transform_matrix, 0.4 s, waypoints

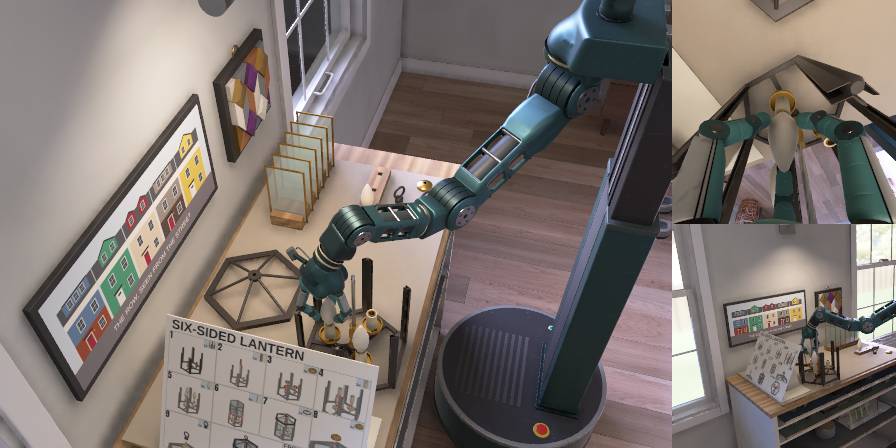R 476 457 973, -5 0 -100, -83 -56 4, 35, tips 0 -27 153, 22 12 152, -22 13 152. Base. Camera 174 1265 2116, 23 -66 -71, -95 -30 -3
matrix: 0.560 -0.827 -0.051 0.476 -0.828 -0.561 -0.001 0.457 -0.028 0.043 -0.999 0.973; gripper: 0.035; thumb: 0.000 -0.027 0.153; index: 0.022 0.012 0.152; middle: -0.022 0.013 0.152
base: 0.000 0.000 0.000

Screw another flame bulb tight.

matrix: 0.553 -0.831 -0.053 0.476 -0.833 -0.554 -0.001 0.457 -0.028 0.045 -0.999 0.973; gripper: 0.029; thumb: 0.000 -0.022 0.153; index: 0.019 0.010 0.153; middle: -0.019 0.011 0.152
